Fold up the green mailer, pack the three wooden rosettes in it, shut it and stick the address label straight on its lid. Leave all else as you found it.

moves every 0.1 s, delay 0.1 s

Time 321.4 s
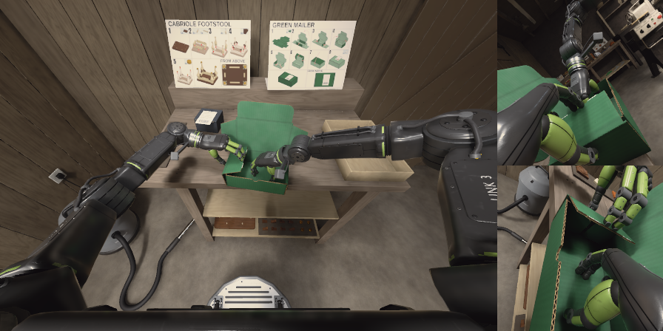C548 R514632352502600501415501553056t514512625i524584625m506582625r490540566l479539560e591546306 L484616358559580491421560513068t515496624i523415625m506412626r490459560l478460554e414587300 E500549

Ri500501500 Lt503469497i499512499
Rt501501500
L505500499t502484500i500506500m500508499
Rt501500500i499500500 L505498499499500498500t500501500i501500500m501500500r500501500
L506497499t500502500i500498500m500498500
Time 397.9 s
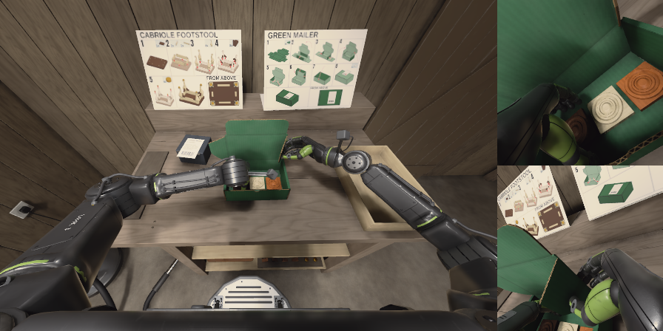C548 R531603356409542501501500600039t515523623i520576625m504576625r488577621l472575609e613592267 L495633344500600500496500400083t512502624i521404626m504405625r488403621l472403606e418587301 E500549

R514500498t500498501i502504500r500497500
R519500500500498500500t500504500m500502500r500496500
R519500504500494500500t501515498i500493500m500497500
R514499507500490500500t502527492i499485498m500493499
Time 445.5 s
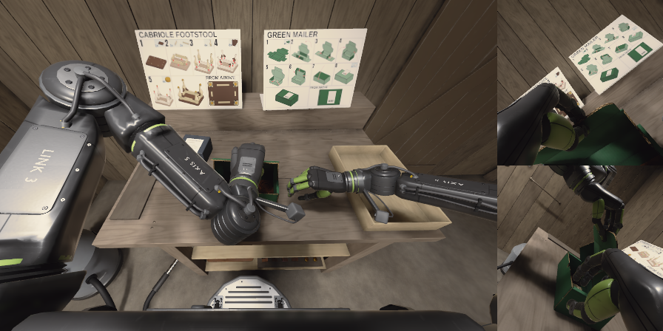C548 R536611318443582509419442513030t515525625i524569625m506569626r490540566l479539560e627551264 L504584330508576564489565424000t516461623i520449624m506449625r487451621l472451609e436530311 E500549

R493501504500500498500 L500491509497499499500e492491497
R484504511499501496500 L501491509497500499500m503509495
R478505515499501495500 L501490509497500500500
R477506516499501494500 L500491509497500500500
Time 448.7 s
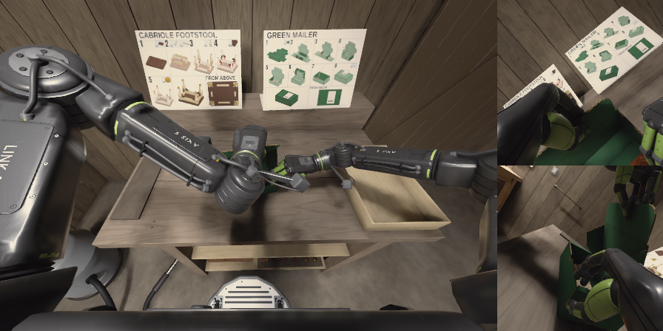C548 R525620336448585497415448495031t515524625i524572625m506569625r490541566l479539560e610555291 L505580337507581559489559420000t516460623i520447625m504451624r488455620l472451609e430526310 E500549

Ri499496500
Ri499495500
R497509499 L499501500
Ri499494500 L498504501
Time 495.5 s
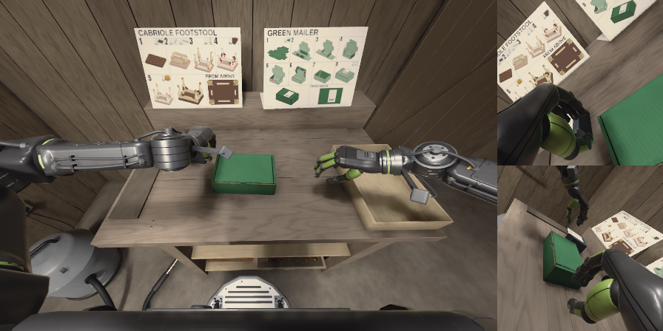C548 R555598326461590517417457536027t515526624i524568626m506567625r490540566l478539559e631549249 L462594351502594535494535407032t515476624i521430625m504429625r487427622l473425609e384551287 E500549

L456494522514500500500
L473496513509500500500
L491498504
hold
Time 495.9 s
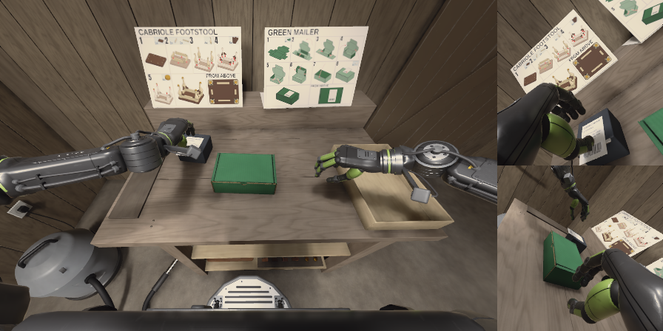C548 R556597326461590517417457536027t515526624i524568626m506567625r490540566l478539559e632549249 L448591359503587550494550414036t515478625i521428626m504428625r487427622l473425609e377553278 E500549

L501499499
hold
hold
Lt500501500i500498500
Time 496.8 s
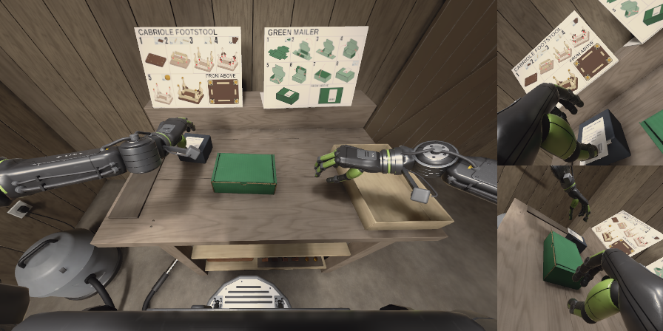C548 R555598326461590517417457536027t515526624i524568626m506567625r490540566l478539559e632549249 L448591359503587550494550414083t515502625i523402627m505406627r489454597l477452597e377553278 E500549

Lr501502479l501505474
hold
Ll500500498
Ll500500498
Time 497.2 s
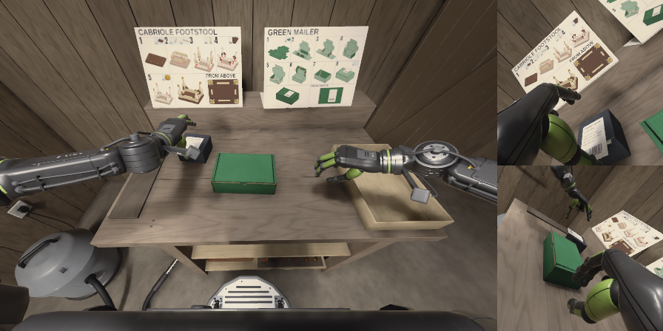C548 R555598326461590517417457536027t515526624i524568626m506567625r490540566l478539559e632549249 L448591359503587550494550414096t515512623i524395624m506394625r490460567l479462562e377553278 E500549

Lr500499499
Ll500500498
hold
Ll500499499
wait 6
L486506489508502499500t500486502i500508501m500508500
L472513479515505498500t500482502i500512501m500512500
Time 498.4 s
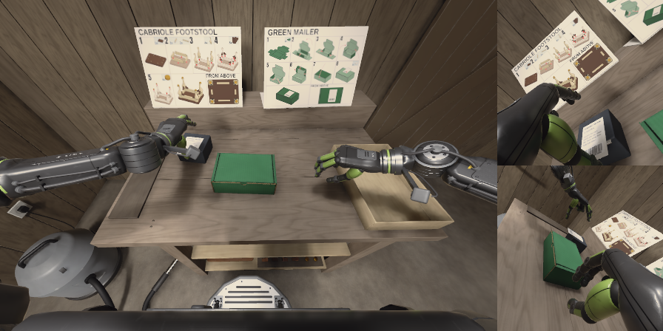C548 R555598326461590517417457536027t515526624i524568626m506567625r490540566l478539559e631549248 L446592357504584554493554416096t515509623i524397625m506396625r490460566l479461560e374554274 E500549

L466517474517506498500t500484501i500513500m500512500
L469516475516506498500t500489500i500511500m500512500
L482511484510505499500t500488500i500511500m500512500
L494504495t500486500i500512500m500512500
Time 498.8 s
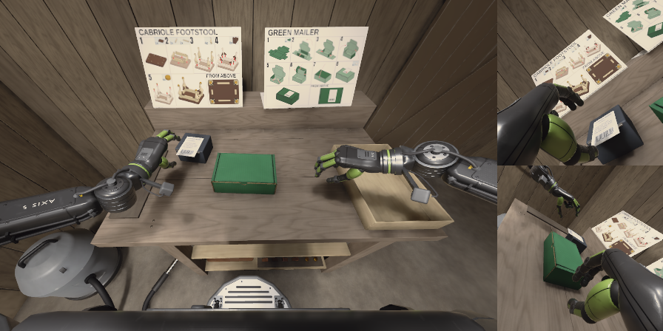C548 R556597327461590517417457536027t515526624i524568626m506567625r490540566l478539559e632549249 L435598349511571570489571430061t515490625i524414626m506413625r490460566l479461560e368559256 E500549

Li500511500m500512500
Lt500497500i500510500m500511500
Lt500498500i500505500m500505500
Lt500498499
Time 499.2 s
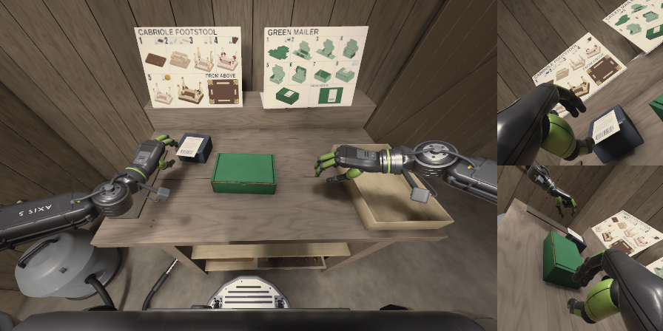C548 R555598326461590517417457536027t515526624i524568626m506567625r490540566l478539559e632549249 L435598349511571570488571430039t515481625i524426626m506426625r490460566l479461560e367559255 E500549

Lt501485497i499507499m500506498r500500498l500500498
L501506505t500495499i500504499m500504499r499500500l500500499
L503519516t501490498i500507499m500507498r500500498l500500498e507508519
L504527524t499508502i501497501m500498501r500500501l500500501e511511527
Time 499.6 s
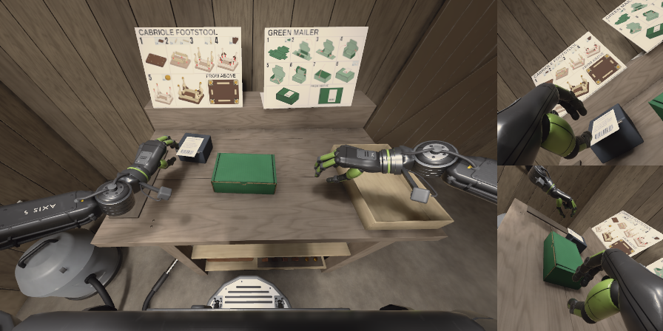C548 R555598327461590517417457536027t515526624i524568626m506567625r490540566l478539559e632549249 L435602353511571570488571430025t516471623i523432625m506431624r490460565l478461559e369561259 E500549

L504528525
L504523523
L503515519t500503500
L502509515
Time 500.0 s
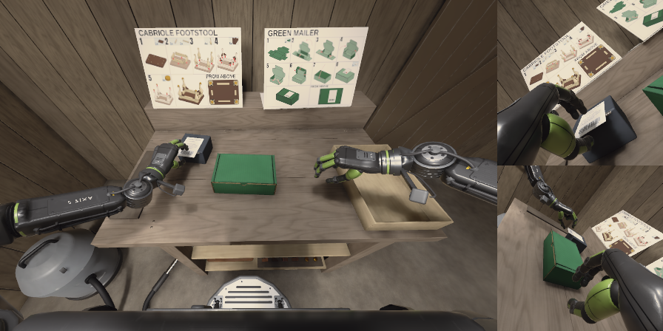C548 R555598326461590517417457536027t515526624i524568626m506567625r490540566l478539559e632549249 L437613363512571570488571430035t514479625i524428626m506428625r490460566l478461560e373566268 E500549

L502503514l501500500
L502500510t500494500i500507500m500505500
L500500503
L499500498i500507499m500505500
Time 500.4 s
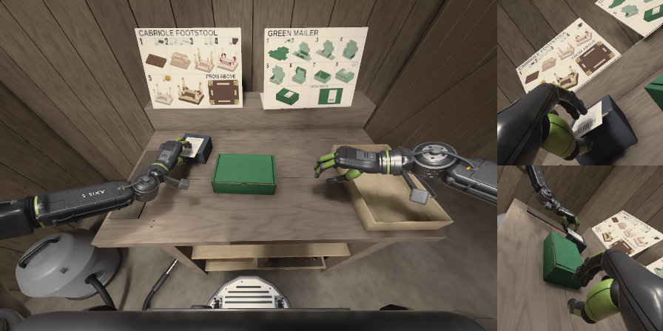C548 R555598326461590517417457536027t515526624i524568626m506567625r490540566l478539559e632549249 L438615367511571570488571430027t515475624i524433626m506432625r490460566l479461560e375568271 E500549

L499500496t500495500m500505500
L500500496t500498500i499503500m500501500
L500500496t501494498i499504499m500502499r500500498l500500498
L499500497t500495500i500504500m500505500r500500501l500500499
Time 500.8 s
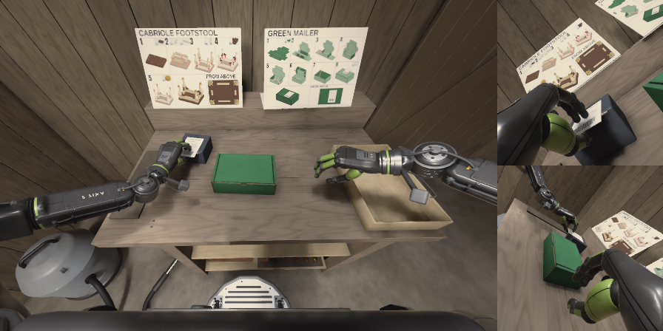C548 R555598326461590517417457536027t515526624i524568626m506567625r490540566l478539559e632549249 L438615366511571570488571430018t515470624i523438625m506435625r490460565l479461559e375568271 E500549

L499500497t500497500i500504500m500504500r500500501l500500501
Lt500499501m500504501l500500501
L499499498t500497500i500504500m500504500
L499499498t500496500i500504500m500505500
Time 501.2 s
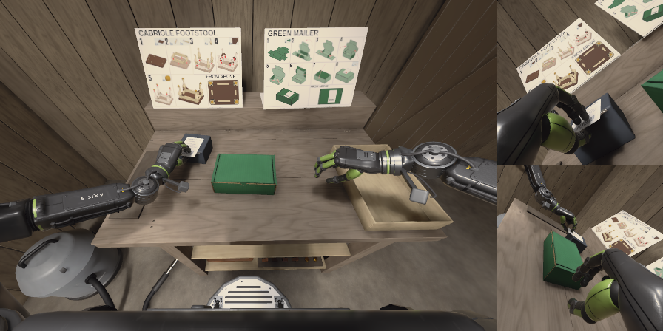C548 R555598326461590517417457536027t515526624i524568626m506567625r490540566l478539559e632549249 L437615366511571570488571430010t515466624i524442625m506441626r490460566l479461560e375568270 E500549

Lt500496500i500504500m500505500
L500499498t500496500i500501500m500505500
L500499498t500495500i500499500m501500500
L500500498t500497499i500502500m500502499
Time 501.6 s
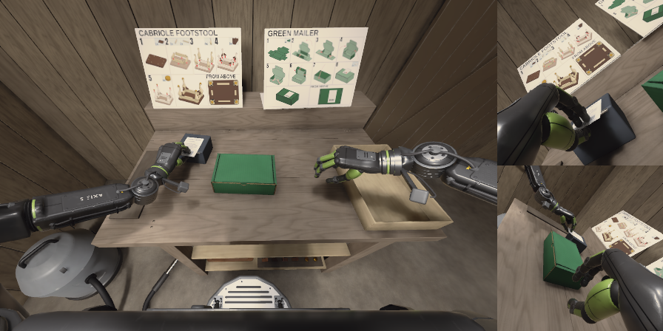C548 R555598326461590517417457536027t515526624i524568626m506567625r490540566l478539559e632549249 L437615365511570570488571431006t515464625i524444626m506443627r490460566l479461560e374568270 E500549

Lt501493497i499505498m500505497r500500498l500500498
Lr500500497l501500497
Lt501493498r500500497
Li499504499r500500497l501499497
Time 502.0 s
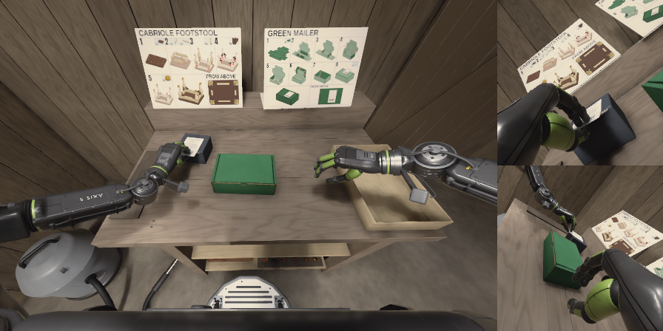C548 R555598326461590517417457536027t515526624i524568626m506567625r490540566l478539559e632549249 L437615365511570570488571431003t515463624i524445625m506443626r490460564l479461557e374568270 E500549

Lr500500497
Lt500495498r500500497l500500498
Lr500500497l500500498
hold
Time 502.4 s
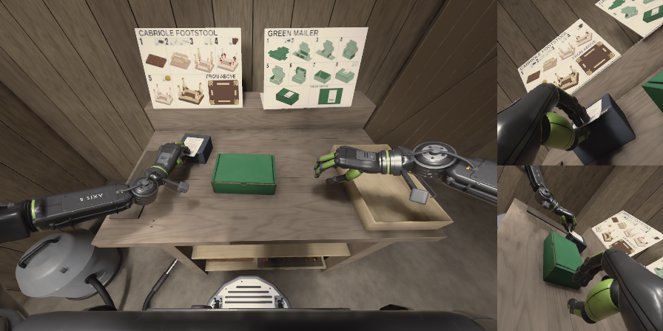C548 R555598326461590517417457536027t515526624i524568626m506567625r490540566l478539559e632549249 L437615365511570570488571431003t515462624i524445625m506443626r490460560l479460554e374568270 E500549

L499499495r500499498l500499498
L498496490
L498494486
L498492483t500497499i499505498r499499499
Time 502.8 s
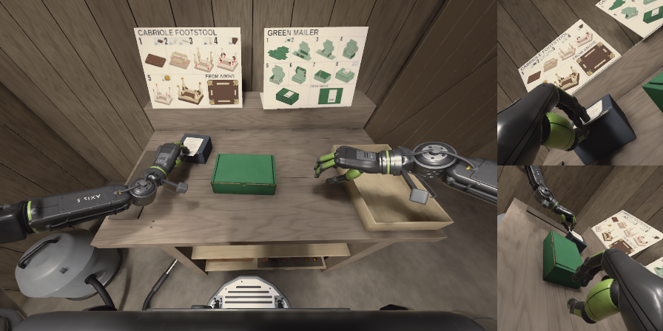C548 R555599326461590517417457536027t515526624i524568626m506567625r490540566l478539559e632549248 L437614362511571570488571430001t515461623i523446625m506445625r490459558l479459552e373567267 E500549

L497486485502500499500
L497480486506500499500m500501500e494492490
L497475486508500499500i500501500
L498474486509500498500
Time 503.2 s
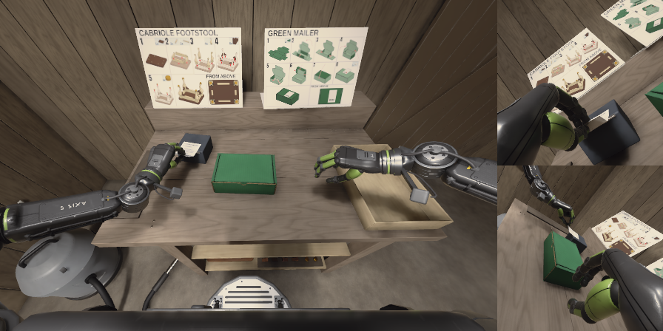C548 R556598326461590517417457536027t515526624i524568626m506567625r490540566l478539559e632549249 L436605356512565575489576436000t515460623i523448624m506446625r490458558l479459552e370563263 E500549

L498472485510500498500
L498470485510500499500i500502499
L497468484510500499500
L497466484510500498500m500502499
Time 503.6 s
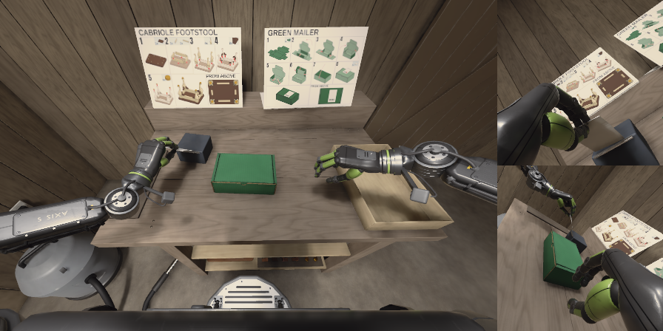C548 R555598326461590517417457536027t515526624i524568626m506567625r490540566l478539559e632549249 L435592350513553584491585447000t515460623i523448624m506446625r490458558l479459552e368561256 E500549

L498472487508500498500
R500499499 L500486493
hold
hold
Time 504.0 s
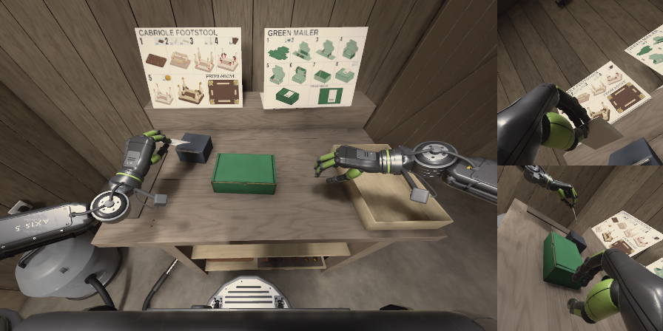C548 R556598327461590517417457536027t515526624i524568626m506567625r490540566l478539559e632549249 L434585347514547587493588453000t515460623i524448624m507447625r490458558l479459552e367559252 E500549

hold
hold
hold
L500499500
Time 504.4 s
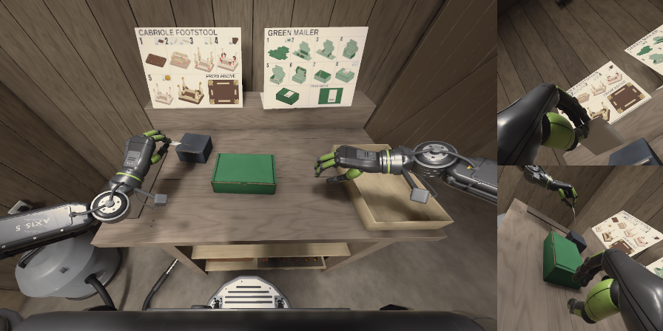C548 R556598326461590517417457536027t515526624i524568626m506567625r490540566l478539559e632549249 L434585348514547587493588453000t515460623i524448624m507447625r490458558l479459552e367559252 E500549

Lm500501500
hold
hold
L522498498
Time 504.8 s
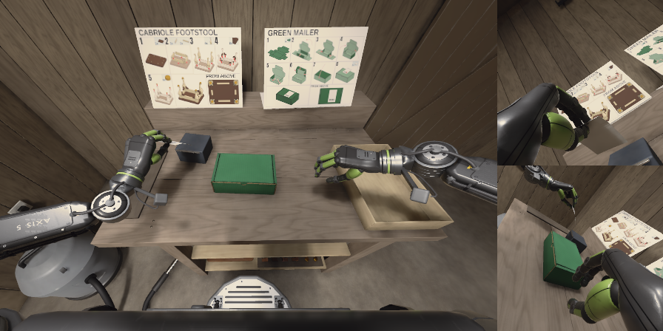C548 R556598326461590517417457536027t515526624i524568626m506567625r490540566l478539559e632549249 L434585348514547587493588453000t515460623i524448624m507446625r490458558l479459552e367559253 E500549

L544497498e513514538
L552496498e520517547
L552496498e525520547
L551498498500499500500e531522548
